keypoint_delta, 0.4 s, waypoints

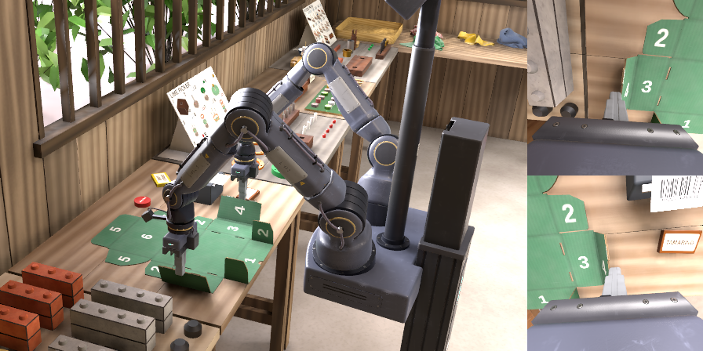R -15 948 1876, 0 100 1, 32 -1 95, 0. L -163 947 1430, 0 100 -1, 31 1 95, 0. Base. Camera 1030, 2 42 91, 100 -6 0

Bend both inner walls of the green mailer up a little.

R506516519499499498499499498 L493516481503500506500500497 B500500500
